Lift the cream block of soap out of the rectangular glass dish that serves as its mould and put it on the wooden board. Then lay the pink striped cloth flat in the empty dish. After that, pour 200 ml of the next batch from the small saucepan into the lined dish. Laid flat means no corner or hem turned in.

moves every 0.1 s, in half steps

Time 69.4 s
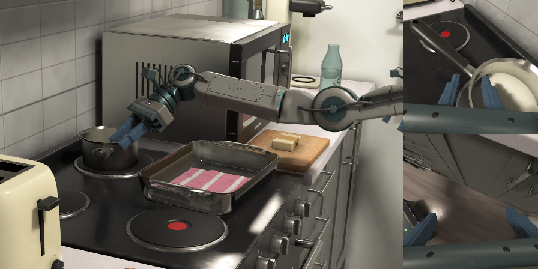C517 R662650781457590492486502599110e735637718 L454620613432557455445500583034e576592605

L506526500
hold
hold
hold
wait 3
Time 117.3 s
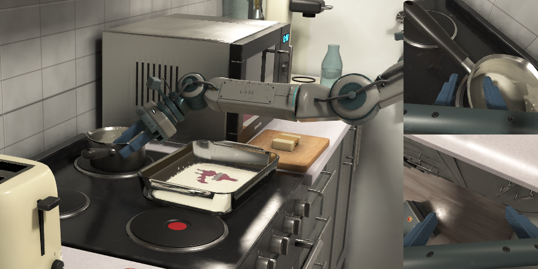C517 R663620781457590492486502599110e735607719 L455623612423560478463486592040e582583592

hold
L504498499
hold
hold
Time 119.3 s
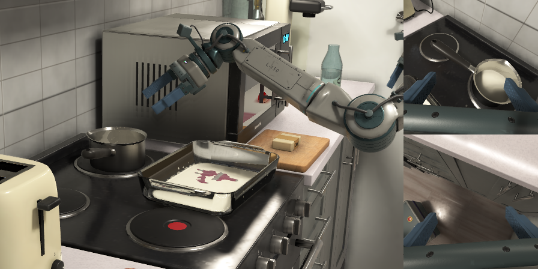C517 R663619781457590492486503599110e735607719 L474592610422561485478496598110e585590570

L561456496491516496500
L539472498
L520484499
hold
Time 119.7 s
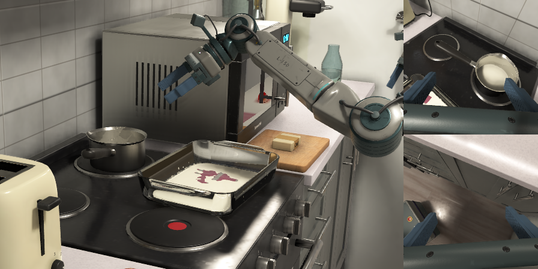C517 R663620781457590492486502599110e735607719 L480588610422561487483500599110e586590563

hold
hold
hold
hold
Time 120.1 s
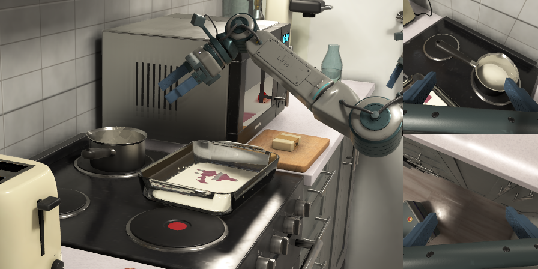C517 R662620781457590492486502599110e735607719 L480588610422561487483500599110e586590562

hold
L502498499
hold
hold
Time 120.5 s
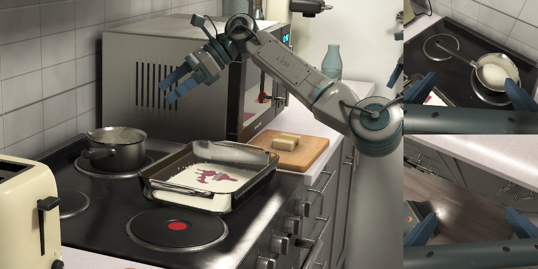C517 R662620781457590492486502599110e735607719 L480588610422561487483500599110e586590563

hold
hold
hold
hold
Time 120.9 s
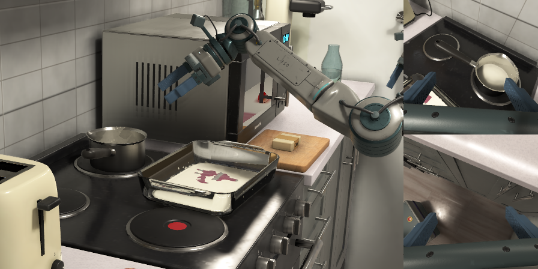C517 R663620781457590492486502599110e735607719 L480588610422561487483500599110e586590563

hold
hold
hold
hold
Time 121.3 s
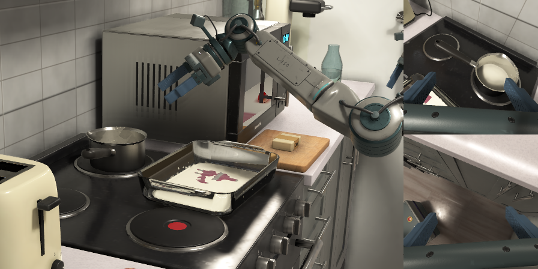C517 R663620781457590492486502599110e735607719 L480588610422561487483500599110e586590563

hold
hold
hold
hold
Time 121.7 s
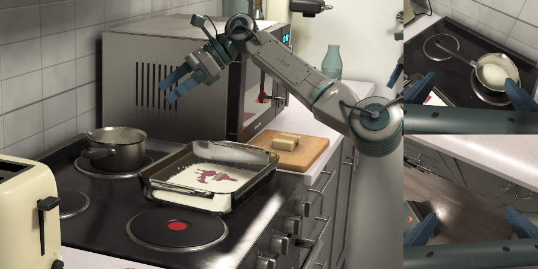C517 R663620781457590492486502599110e735607719 L480588610422561487483500599110e586590563

hold
hold
hold
hold
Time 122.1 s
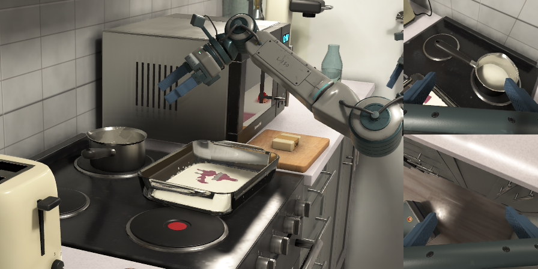C517 R663620781457590492486502599110e735607719 L480588610422561487483500599110e586590563

hold
hold
hold
hold
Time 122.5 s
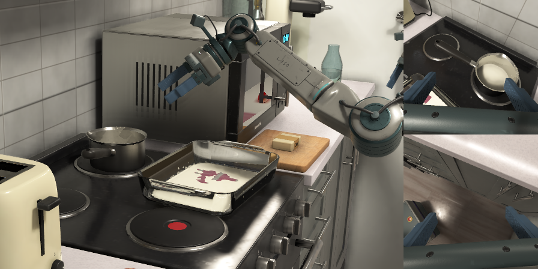C517 R663620781457590492486502599110e735607719 L480588610422561487483500599110e586590563

hold
hold
hold
hold
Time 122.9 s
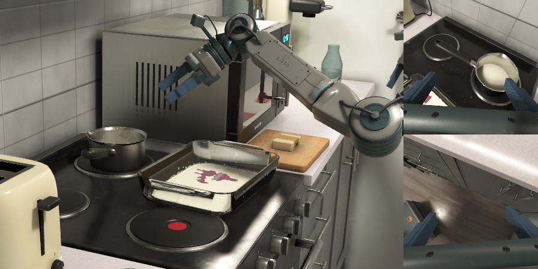C517 R663620781457590492486502599110e735607719 L480588610422561487483500599110e586590563

hold
hold
hold
hold
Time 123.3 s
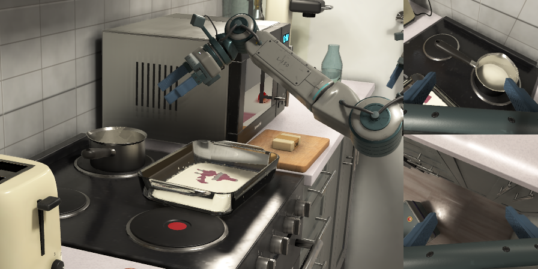C517 R663620781457590492486502599110e735607719 L480588610422561487483500599110e586590563

hold
hold
hold
hold
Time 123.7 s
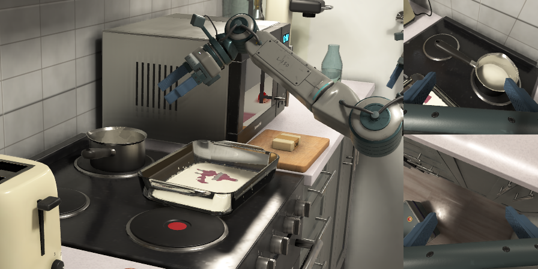C517 R663620781457590492486502599110e735607719 L480588610422561487483500599110e586590563

hold
hold
hold
hold
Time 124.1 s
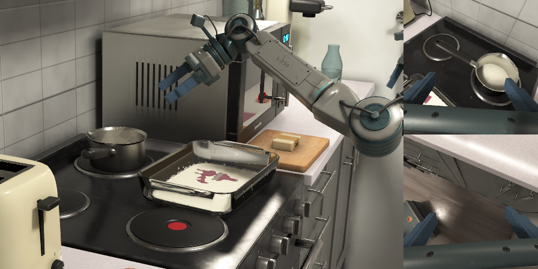C517 R663620781457590492486502599110e735607719 L480588610422561487483500599110e586590563

hold
hold
hold
hold
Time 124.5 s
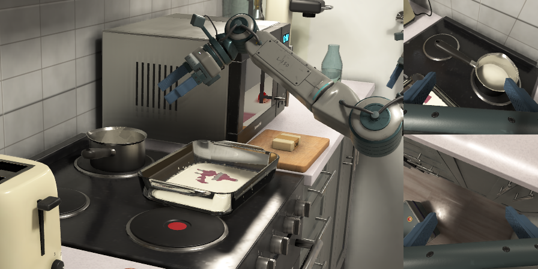C517 R663620781457590492486502599110e735607719 L480588610422561487483500599110e586590563

hold
hold
hold
hold
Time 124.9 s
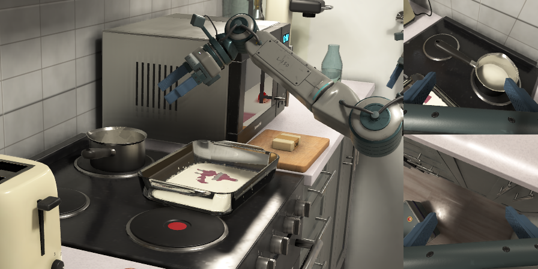C517 R663620781457590492486502599110e735607719 L480588610422561487483500599110e586590563

hold
hold
hold
hold
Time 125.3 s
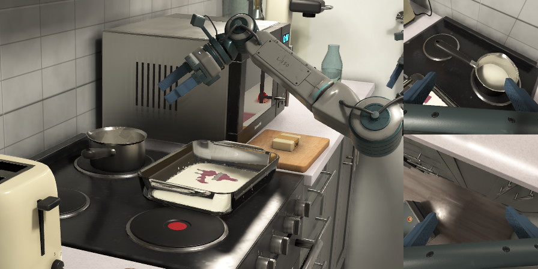C517 R663620781457590492486502599110e735607719 L480588610422561487483500599110e586590563

hold
hold
hold
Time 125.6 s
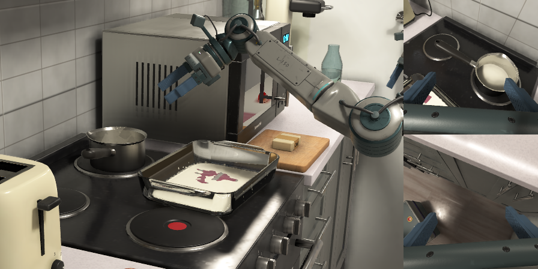C517 R663620781457590492486502599110e735607719 L480588610422561487483500599110e586590563

hold
hold
hold
hold
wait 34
done
